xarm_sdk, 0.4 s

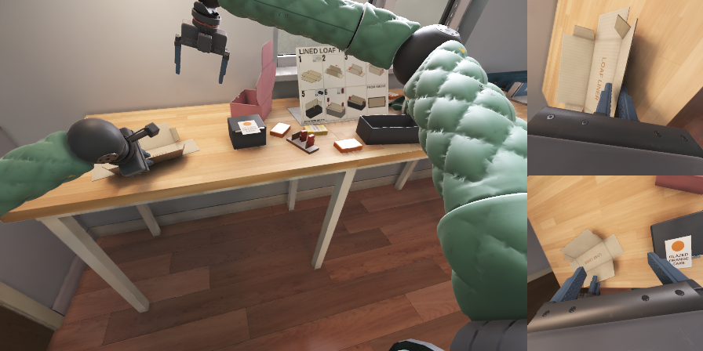R 836 -14 242, 19 27 -94, -2 -96 -28, 109. L 719 178 50, 70 -10 -71, -71 -20 -67, 13. Base. Camera 145 -20 412, 74 -20 -64, -26 -97 0
right.set_servo_cartesian([836.0, -14.2, 241.8, -163.4, -10.3, -4.1])
right.set_gripper_position(846)
left.set_servo_cartesian([718.8, 177.6, 50.1, -136.7, -12.4, -85.5])
left.set_gripper_position(102)
base.move(0.0, 0.0, 0.0)

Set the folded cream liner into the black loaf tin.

left.set_servo_cartesian([719.0, 177.8, 50.5, -136.8, -12.6, -85.5])
left.set_gripper_position(55)
